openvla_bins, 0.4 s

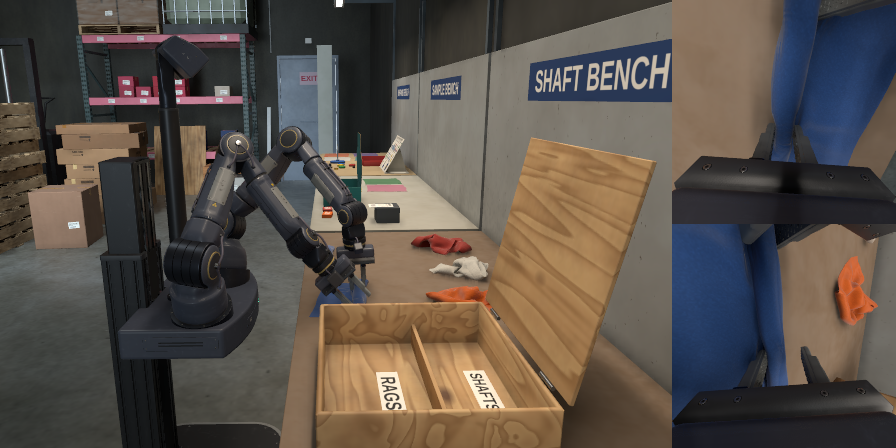R 64 208 1458, 69 71 17, 72 -67 -15, 47. L 66 186 1599, 8 96 25, -100 8 1, 25. Base. Camera 1374, -1 -97 -23

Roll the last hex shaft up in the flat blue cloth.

128 130 129 129 117 180 111 124 126 127 132 141 76 0 128 128 128
